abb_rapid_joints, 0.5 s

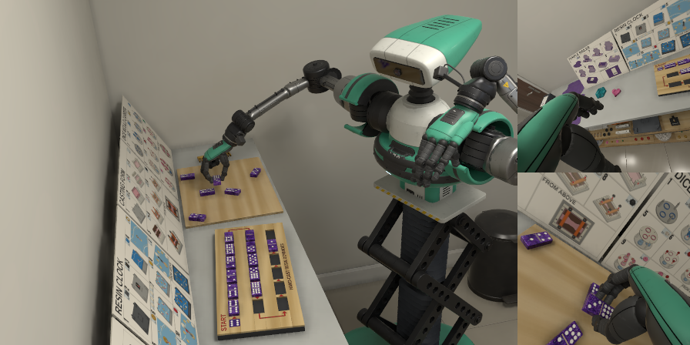R joints 84 105 -93 110 61 -46 46, 413 -543 66, 3 0 -100, 89 -45 3, 21, tips 14 30 124, 24 65 125, 6 65 125, -10 42 56, -22 42 51. L joints 115 83 -54 119 97 -107 37, 340 332 419, 3 -1 -100, -100 -1 -3, 96, tips 15 12 123, 21 -106 124, 4 -106 125, -13 -107 122, -28 -104 102. Torso joints 288. Base. Camera 1195 1042 992, -46 -76 -46, -84 54 -7
T_ROB_R: MoveAbsJ [84.1,104.8,-93.2,110.3,60.7,-45.8,46.3], vmax, fine, tool0;
T_ROB_R: g_MoveTo 20.7;
T_ROB_R: Set_thumb [14.4,29.6,123.7];
T_ROB_R: Set_index [24.0,65.1,125.3];
T_ROB_R: Set_middle [5.9,65.4,125.0];
T_ROB_R: Set_ring [-9.7,41.7,56.2];
T_ROB_R: Set_little [-21.9,41.6,51.1];
T_ROB_L: MoveAbsJ [115.1,83.3,-53.7,119.2,97.1,-106.9,36.9], vmax, fine, tool0;
T_ROB_L: g_MoveTo 96.0;
T_ROB_L: Set_thumb [15.1,12.0,123.1];
T_ROB_L: Set_index [21.1,-105.7,124.2];
T_ROB_L: Set_middle [4.0,-106.2,125.3];
T_ROB_L: Set_ring [-12.5,-106.9,121.5];
T_ROB_L: Set_little [-28.1,-104.4,102.2];
Set_torso [287.8];
Set_base [0.0,0.0,0.0];

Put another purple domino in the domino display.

T_ROB_R: MoveAbsJ [82.2,89.2,-89.8,119.5,47.8,-60.9,70.9], vmax, fine, tool0;
T_ROB_R: g_MoveTo 5.2;
T_ROB_R: Set_thumb [15.9,47.9,117.8];
T_ROB_R: Set_index [22.8,55.4,122.4];
T_ROB_R: Set_middle [5.3,56.4,121.1];
T_ROB_R: Set_ring [-10.7,43.7,55.2];
T_ROB_R: Set_little [-21.3,40.9,51.4];
Set_base [-0.1,0.0,0.0];
